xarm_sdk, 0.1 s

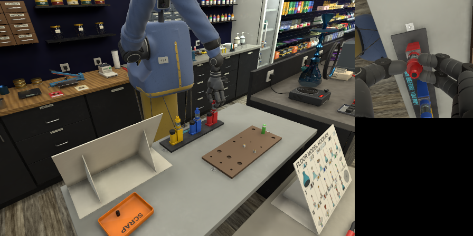R 511 110 136, 0 0 -100, 100 -5 0, 17, tips 0 -23 159, 15 15 160, -15 19 160. Base. Camera 1379 -538 640, -80 37 -48, 44 89 -5
arm.set_servo_cartesian([510.9, 109.8, 135.9, -179.8, -0.1, 86.9])
arm.set_gripper_position(97)
arm.move_thumb(0.0, -22.8, 158.5)
arm.move_index(15.2, 15.4, 159.9)
arm.move_middle(-15.2, 18.7, 159.9)
base.move(0.0, 0.0, 0.0)

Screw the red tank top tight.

arm.set_servo_cartesian([510.9, 109.7, 136.1, -180.0, 0.0, 63.8])
arm.set_gripper_position(10)
arm.move_thumb(0.0, -16.5, 154.7)
arm.move_index(15.2, 10.2, 157.1)
arm.move_middle(-15.2, 13.5, 157.6)
base.move(-0.2, 0.0, 0.0)
